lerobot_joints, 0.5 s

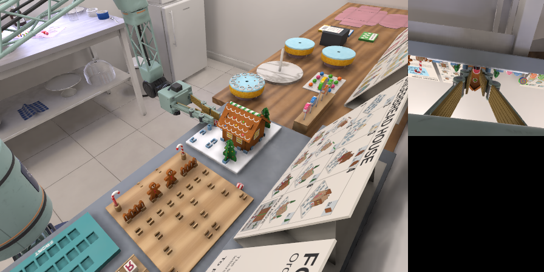R joints 5 66 110 -93 90 -3, 701 -397 938, -4 -100 0, 100 -4 0, 23. Torso joints 160. Base. Camera 178 -880 1494, 52 53 -67, 67 -74 -6
{"j1.pos": 5.0, "j2.pos": 66.4, "j3.pos": 110.3, "j4.pos": -92.8, "j5.pos": 89.7, "j6.pos": -3.3, "grip.pos": 13, "t1.pos": 159.5, "forward.pos": 0.0, "left.pos": 0.0, "turn_left.pos": 0.0}

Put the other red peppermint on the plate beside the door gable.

{"j1.pos": 5.7, "j2.pos": 56.8, "j3.pos": 112.1, "j4.pos": -89.2, "j5.pos": 85.9, "j6.pos": -7.7, "grip.pos": 13, "t1.pos": 159.7, "forward.pos": 0.2, "left.pos": 0.0, "turn_left.pos": 0.0}
